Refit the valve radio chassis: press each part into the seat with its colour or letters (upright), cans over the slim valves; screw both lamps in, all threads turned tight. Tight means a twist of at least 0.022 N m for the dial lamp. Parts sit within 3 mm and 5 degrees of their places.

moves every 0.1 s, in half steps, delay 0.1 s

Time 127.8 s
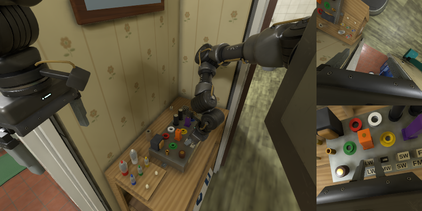C535 R529651379462589526556500583026e557558424 L449556300500600500471500404110e473479242

hold
R500496500499500499510
R500498500499500499508
hold
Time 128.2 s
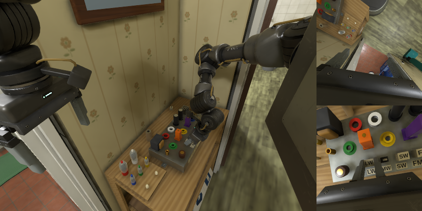C535 R529651379462589526556500583026e557559424 L449555300500600500471500404110e473479243

hold
hold
hold
hold
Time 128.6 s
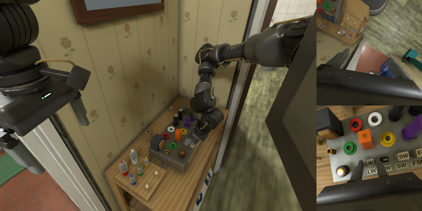C535 R529650379462589525556500583034e557558424 L449555299500600500471500404110e473479242

hold
hold
hold
hold
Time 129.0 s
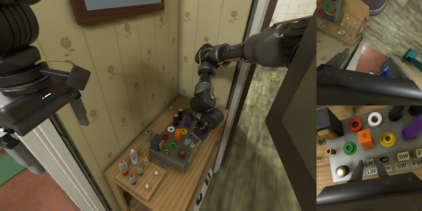C535 R529650379462589525556500583034e557558424 L449556299500600500471500404110e473479242

R503484497499502499500
R502466496499504499500e406488458
R499454499499512499500e363472440
R495452507499522496500e356448430
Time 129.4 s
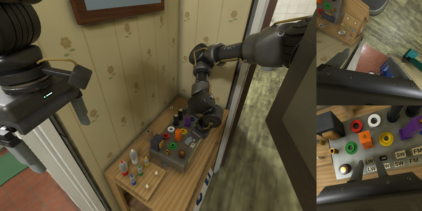C535 R530646379463590525558501582034e549557421 L449555300500600500471500404110e473479243

R496452514499530493500e380430436
R501452516499532493506e409424450
R504444526495542491500e457400485
R502434538492552491500e507386529
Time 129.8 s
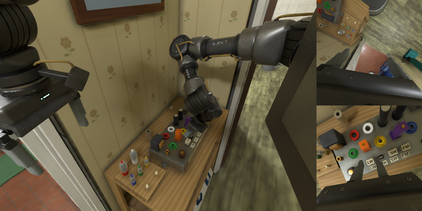C535 R529636381472592529573500568034e526544409 L449556299500600500471500404110e473479242

R498436555488560492500e569392567
R496452568485560492500e609418585
R494474580483562493500e625446579
R491490586483560496500e618478563
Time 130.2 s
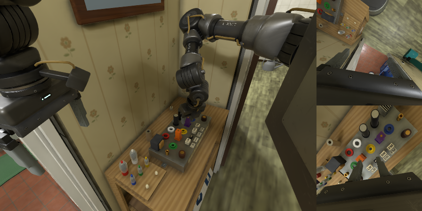C535 R529624393490595529595500532040e537524420 L449556299500600500471500404110e473479242

R492506587485560498500e605506548
R491514586486560499500e599524538
R490518584486560502500
R488520586486560502500
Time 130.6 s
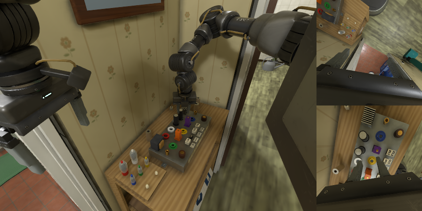C535 R527626411502598519599500489040e560523431 L449555299500600500471500404110e473478242

R485518586486560505500e545518514
R487518584487560506500e539524508 Le503504503
R487518584487560509500e529518506
R484516584488558511500e518512502
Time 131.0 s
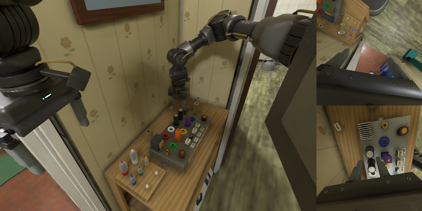C535 R524630429505600506585499447040e570527434 L449555299500600500471500404110e473479243

R484518587491560511500
R483518585492560512500
R483520585492560512500
R483524585494558514500
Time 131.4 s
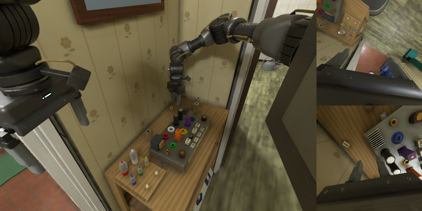C535 R520634447498600498555500416040e572531434 L449556299500600500471500404110e473479242

R483534583495560515500
R483542580498560515500
R486554569499558514500
R487564555501556516500
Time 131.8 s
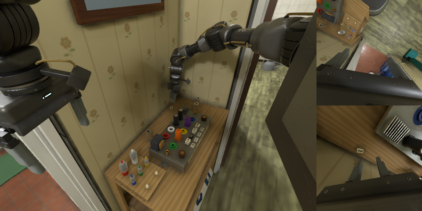C535 R517641464486599497515499401040e568538432 L449555300500600500471500404110e473479242

R491564538501550513500
R495556521502542511500
R495542510504530507500
R498528504503518506500
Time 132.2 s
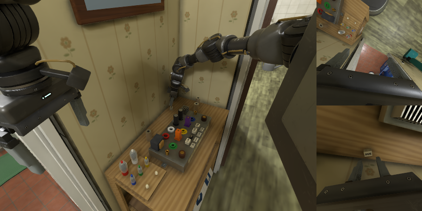C535 R515654471478597504481499402040e566549429 L449556300500600500471500404110e473479242

R499516501501510504500
hold
hold
hold
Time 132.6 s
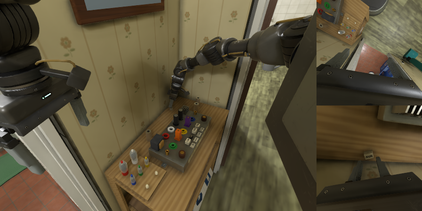C535 R515657472476597506474500403040e566553428 L449556299500600500471500404110e473479242

R501512499501500499500
R503528497
R503534495
R501530499
R500520500500502500500
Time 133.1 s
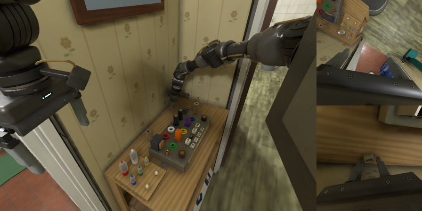C535 R516661471477597506474500403040e564556427 L449556299500600500471500404110e473479242

R500510500
hold
hold
R503500500500500500460
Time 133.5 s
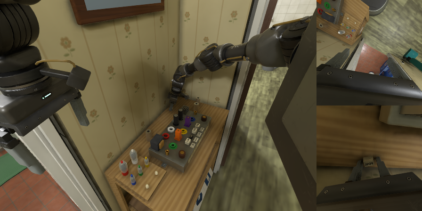C535 R515664471477597506473500404040e563559425 L449556299500600500471500404110e473479242

hold
hold
hold
hold
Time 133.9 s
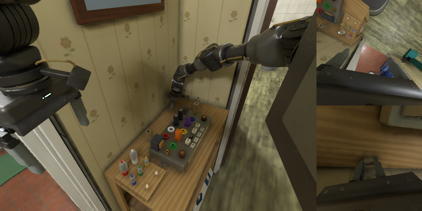C535 R516664471477597506473500404026e563559425 L449556299500600500471500404110e473479242

hold
R499482499
R500462497
R500434494e535438530
R502414487
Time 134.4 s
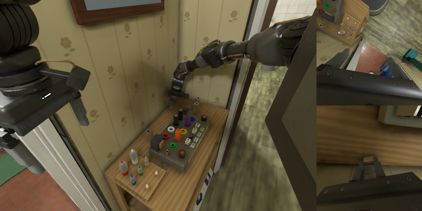C535 R516661471477597507473500404026e565556427 L449556300500600500471500404110e473479242

R509400474
R512402457
R515414436
R519434416
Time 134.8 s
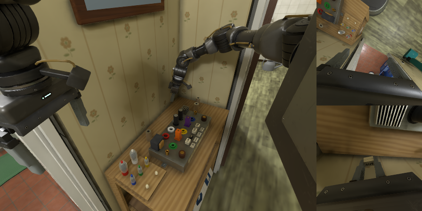C535 R517640465477597507473501404026e578541434 L449556299500600500471500404110e473479243

R522458402
R524478395
R523492391
R524500389
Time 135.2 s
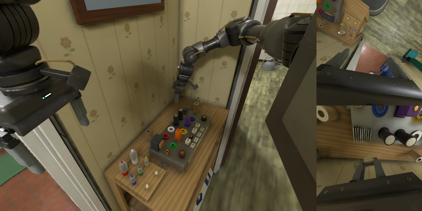C535 R521632447477597507473501404026e591534435 L449555299500600500471500404110e473479243

R526502388
R526502391e503498500
R524500389
R524500392499502499500
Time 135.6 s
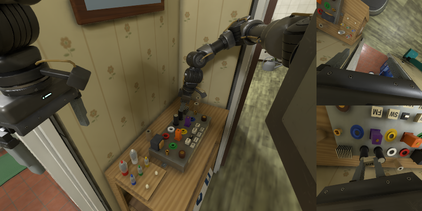C535 R527632421477597507473501404026e595534435 L449556299500600500471500404110e473479243

R527508392493514495500
R524516398488526495500
R522532408485530495500
R518544422485530495500
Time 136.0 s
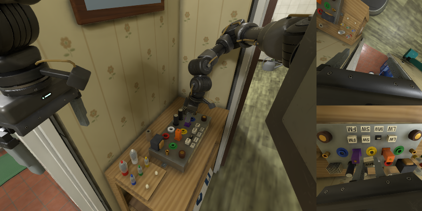C535 R532633402479598505464497407026e588537435 L449555299500600500471500404110e473479243

R513550445488526495500
R509550468489522497500e476524494
R505540488493514498500
R502526496
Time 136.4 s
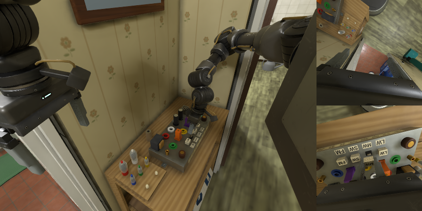C535 R535643390483599500447491416026e581544433 L449556299500600500471500404110e473479243

R501512499497502500500
hold
R500500500500500500500
hold
